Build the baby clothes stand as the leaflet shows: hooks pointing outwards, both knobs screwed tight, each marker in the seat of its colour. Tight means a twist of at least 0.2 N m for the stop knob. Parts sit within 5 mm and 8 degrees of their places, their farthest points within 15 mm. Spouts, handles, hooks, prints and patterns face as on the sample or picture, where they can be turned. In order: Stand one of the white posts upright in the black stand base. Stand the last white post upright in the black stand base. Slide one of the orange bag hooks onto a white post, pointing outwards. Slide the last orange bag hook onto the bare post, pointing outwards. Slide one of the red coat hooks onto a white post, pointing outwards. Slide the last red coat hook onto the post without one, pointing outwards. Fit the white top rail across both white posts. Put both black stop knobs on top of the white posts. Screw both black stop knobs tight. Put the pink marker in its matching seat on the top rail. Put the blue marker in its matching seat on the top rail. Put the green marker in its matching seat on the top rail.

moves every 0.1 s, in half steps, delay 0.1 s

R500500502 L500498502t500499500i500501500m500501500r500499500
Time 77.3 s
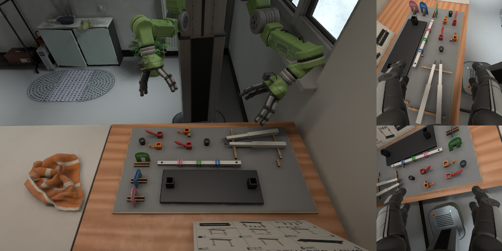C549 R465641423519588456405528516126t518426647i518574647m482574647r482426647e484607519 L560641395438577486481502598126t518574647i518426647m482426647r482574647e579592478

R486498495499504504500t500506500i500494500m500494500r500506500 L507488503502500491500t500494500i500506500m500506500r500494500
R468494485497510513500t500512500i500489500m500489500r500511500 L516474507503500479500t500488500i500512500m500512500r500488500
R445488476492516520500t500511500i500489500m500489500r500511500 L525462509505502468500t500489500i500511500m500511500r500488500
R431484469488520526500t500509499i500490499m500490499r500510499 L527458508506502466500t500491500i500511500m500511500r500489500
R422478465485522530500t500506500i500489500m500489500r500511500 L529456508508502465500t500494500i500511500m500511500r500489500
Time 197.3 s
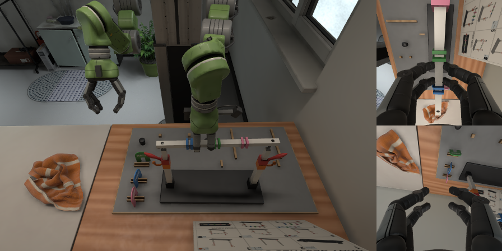C549 R433613367499588453598510515038t518473647i518527647m482527647r482473646e434604459 L509619336502600501499501400009t518512645i518486645m482486645r482512645e520576410

hold
hold
L499500502
Lt501471483r500459472
L499498504
L499498504
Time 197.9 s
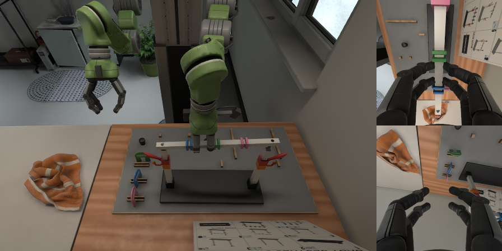C549 R433613367499588453598510515038t518473647i518527647m482527646r482473646e434604459 L508620336503600501498501400009t519512645i518486645m482487645r482512645e520576410

L499500504499498504500
L501502504
L503502503499500506500
L502500501501500506500
L503502503501500506500
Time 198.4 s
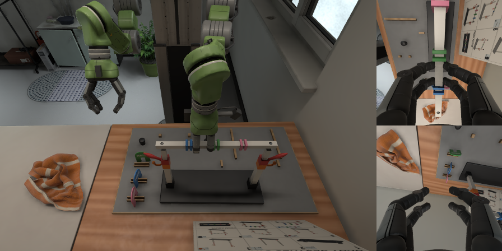C549 R433613367499588453598510515038t518473647i518527647m482527647r482473646e434604459 L508621336499600501499501400010t519512645i518486645m482487645r482512645e521577410

L501502504499500504500
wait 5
L501496504
hold
hold
L501502504500500498500
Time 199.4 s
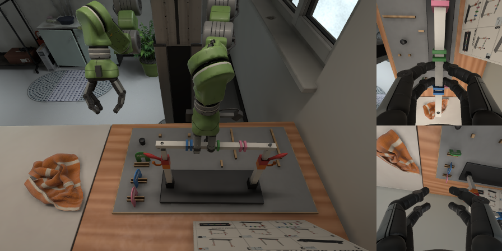C549 R433613367499588453598510515038t518473647i518527647m482527646r482473646e434604459 L508621336497600501499501400010t519512645i518486645m482487645r482512645e522577410

L499508504499500494500
L499510504499500494500
L499508504497500495500t500477488i500534480m500534480r500467481
Lt500492497i500513495m500513495r500487495
L501500504t500501500i500500501m500500501r500500501
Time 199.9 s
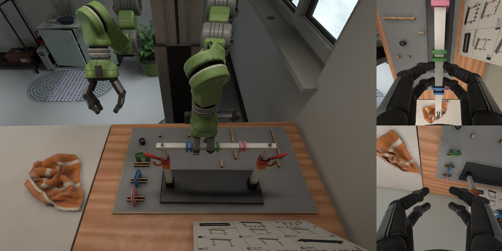C549 R433613367499588453598510515038t518473647i518527647m482527646r482473646e434604459 L508623336501600499499499400010t519512646i518486645m482487645r482513646e520579411

Lt500501500i500499500m500499500r500501500
Lt500501499i500499499m500499499r500501499
Lt500501499i500498499m500498499r500501499
Lt500505500i500494500m500494500r500506500
Lt500511501i500489501m500489501r500511501
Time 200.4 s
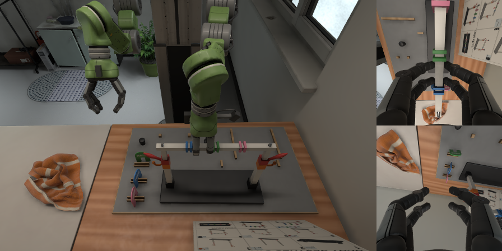C549 R433613367499588453598510515038t518473647i518527647m482527646r482473646e434604458 L508623337501600499499499400016t519516645i518483645m482484645r482516646e520579411

Lt500509501i500492501m500492501r500509501
hold
hold
hold
R505520511505490503500t500503500i500497500m500497500r500502500 L500476502t499503500i500497500m500497500r500503500
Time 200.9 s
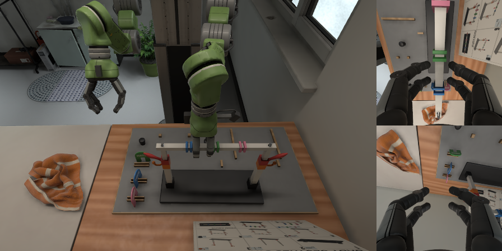C549 R433613367499588453598510515038t518473647i518527647m482527647r482473646e434604459 L508623337501600499499499400035t519525647i518475646m482475646r482525647e520579411

R508542519509478504500t500505500i500495500m500495500r500505500 L503456505
R510560526514470507500 L510444518494494501500
R511568530516468507500t500503499i500496499m500496499r500504499 L522452534489488505500e516502533
R514570534516466508500t500507498i500490498m500491498r500509498e499522515 L533470546483482506500e524520560
R514570532514466509500t500499500i500499500m500499500r500501500 L541488554479476507500e528540574
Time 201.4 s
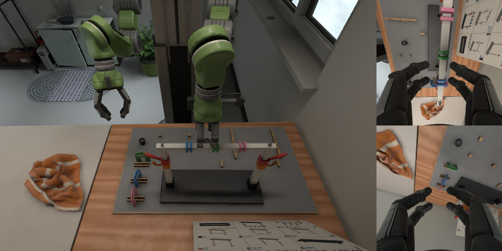C549 R435628373504593464591512540025t518480646i518520646m482520646r482479646e433607463 L512613341499600491506491401040t518528647i518472646m482472646r482528647e523579418

R514572532516464508500t500498501i500502501m500502501e500520502 L544504557477474507500e527562578
R515568529516464508500 L544502555477474507500
R513570530516466508500r500498501 L542506556477474507500
R513572530514466509500 L541506554477474507500
R513572530516466507500 L539506552477476507500
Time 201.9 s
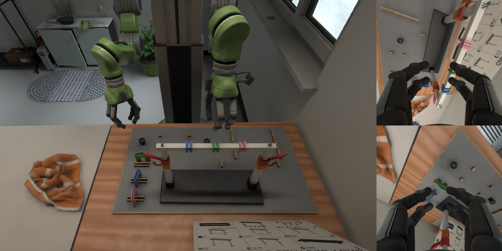C549 R439646381505598479573511567028t518478647i518522647m482522647r482478647e434612467 L522614355497595470529472409040t518528647i518472646m482472646r482528647e529594439

R513570530516466507500 L539504551479478507500
R513570530516466508500 L531504544483480506500
R513570530514466509500 L525504535487484505500
R512570524514466509500 L519504526489488505500
R509566521514470507500 L515502521492490502500
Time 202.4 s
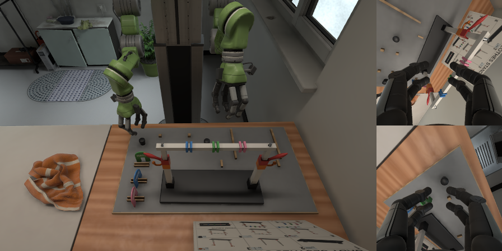C549 R442665388502600494549504587028t518478647i518522647m482522647r482478647e434614468 L530614364498589455545461420040t518528647i518472646m482472646r482528647e532603455

R508556515509478504500 L509500512496494501500
R502544510505486503500
R501534504
R500524502
R500514502500500500500
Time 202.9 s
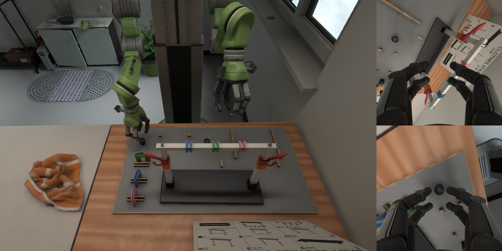C549 R443676390500600499538500592028t518478647i518522647m482522647r482478647e435616467 L531615366499589453547459422040t518528647i518472646m482472646r482528647e532604458

hold
hold
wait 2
R500516502
R499532502
R499538504
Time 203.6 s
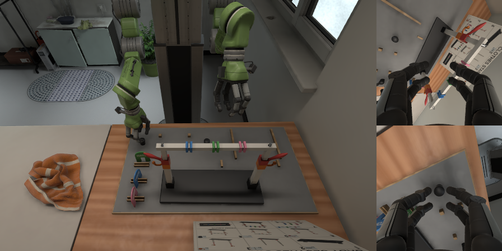C549 R443679390500600500538500593028t518478647i518522647m482522647r482478647e435616467 L531615366499589454547459422040t518528647i518472646m482472646r482528647e532604458

R500532502t500503500i500497500m500497500r500503500
R500526502t500503499i500496499m500497499r500504499
R500520502t500510497i500486496m500487496r500514496
R499510502t500503500i500497500m500497500r500503500
Rt500506498i500491497m500491497r500509497
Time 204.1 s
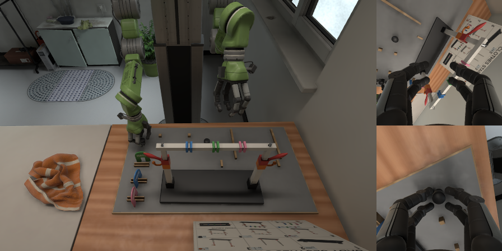C549 R443686391500600500538500593014t518484645i518514645m482515645r482486645e435617467 L531615366499589454547459422040t518528647i518472646m482472646r482528647e532604458

Rt500498502i500504502m500503502r500496502
Rt500500501i500501501m500501501r500499501
Rt500502501i500499502m500500502r500501502
Rt500504500m500497501
Rt500505500i500496500r500504500
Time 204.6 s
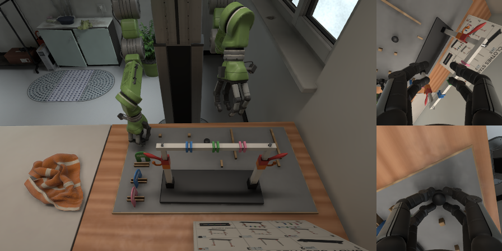C549 R443687391500600500538500593011t518486646i518513646m482514646r482487646e435617467 L531615366499589454547459422040t518528647i518472646m482472646r482528647e532604458

Rt500504500i500495500m500496500r500505500
Rt500504500i500495500m500495500r500505500
Rt500504500i500495500m500495500r500505500
Rt500502500i500494500m500498500r500506500
R500500502t500507497i500488495m500489495r500512495
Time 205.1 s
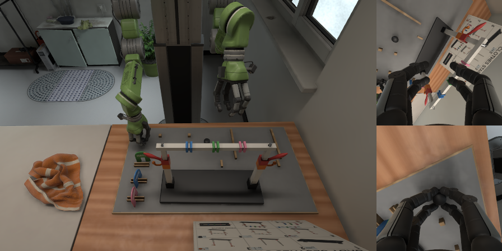C549 R443686391500600500538500593001t518491647i518509647m482510647r482491647e435617467 L531615366499589454547459422040t518528647i518472646m482472646r482528647e532604458

Rt500514492i500478487m500478488r500522487
Rt500522488i500469480m500469481r500531480
R500490500i500471482m500472483r500529482
R500482502
R500472502m500473484
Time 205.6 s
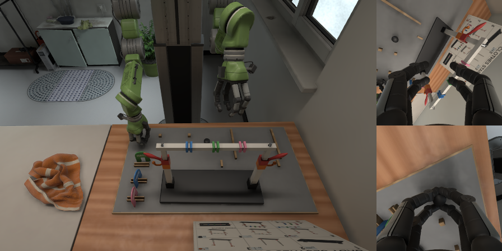C549 R443686390500600500538500592000t519495645i518505646m482506645r482495646e435617467 L531615366499589454547459422040t518528647i518472646m482472646r482528647e532604458

R500470502
R500468502
R499472502
R500476500
R500482502
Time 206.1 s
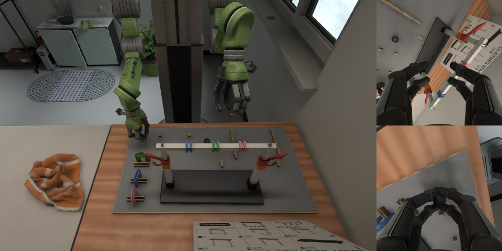C549 R443678391500600499538501593000t519495645i518505646m482506645r482495646e435616468 L531615366499589454547459422040t518528647i518472646m482472646r482528647e532604458

R500488502
hold
hold
hold
L494518510504494501500t500495500i500505500m500504500r500495500
L490540519509486504500
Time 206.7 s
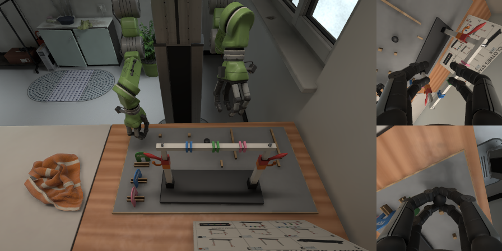C549 R443677391500600500538500593000t519495645i518505646m482506645r482495646e435616468 L531615366499589454547460422040t518528647i518472646m482472646r482528647e532604458

L484562528514478505500t500495500m500504500r500495500
L483574533518474506500t500497499i500504499m500504499r500495499
L480582536520472506500t500488496i500517495m500516495r500483494
L480584538520472508500t500498500i500503500m500502500r500496499
L478586538520470508500t500493498i500510497m500510497r500490497
